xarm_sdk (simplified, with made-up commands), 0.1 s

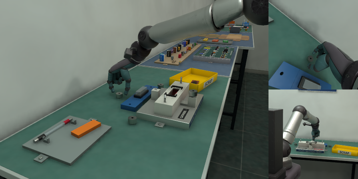R 793 9 30, 0 0 -100, 98 18 0, 26, tips 16 18 124, 15 75 126, 7 43 73, -10 40 63, -22 40 57. Camera 269 613 346, 56 -75 -36, -80 -60 0
arm.set_servo_cartesian([792.6, 8.8, 30.1, -179.9, 0.2, 100.6])
arm.set_gripper_position(230)
arm.move_thumb(15.6, 18.4, 124.5)
arm.move_index(14.8, 75.5, 125.8)
arm.move_middle(6.5, 43.4, 73.5)
arm.move_ring(-10.2, 40.2, 63.0)
arm.move_little(-21.9, 39.8, 56.8)

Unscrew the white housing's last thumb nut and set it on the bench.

arm.set_servo_cartesian([772.6, 5.4, 69.2, -179.9, 0.2, 92.7])
arm.set_gripper_position(227)
arm.move_thumb(15.5, 17.9, 124.4)
arm.move_index(14.8, 75.4, 125.8)
arm.move_middle(6.5, 43.6, 74.2)
arm.move_ring(-10.2, 40.2, 65.0)
arm.move_little(-21.1, 39.7, 58.0)
